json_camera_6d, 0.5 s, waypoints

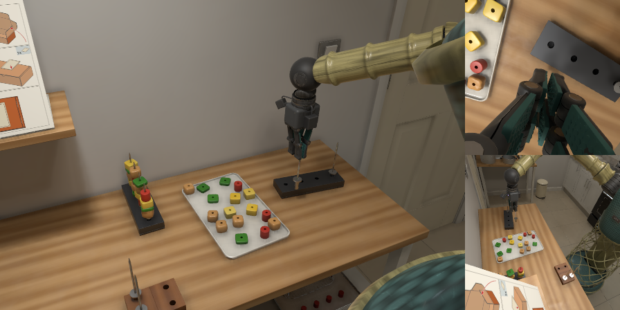R 186 -14 1174, -2 84 55, 86 -27 43, 4. Base. Camera 814, 1 -83 -55
{"arm": {"position": [0.186, -0.014, 1.174], "rotation": [-0.503, -0.481, 0.718, 0.864, -0.265, 0.428], "gripper": 0.004}, "base": [0.000, 0.000, 0.000]}

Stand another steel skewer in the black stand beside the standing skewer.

{"arm": {"position": [0.252, -0.054, 1.239], "rotation": [-0.503, -0.485, 0.716, 0.864, -0.271, 0.424], "gripper": 0.000}, "base": [0.000, 0.000, 0.000]}
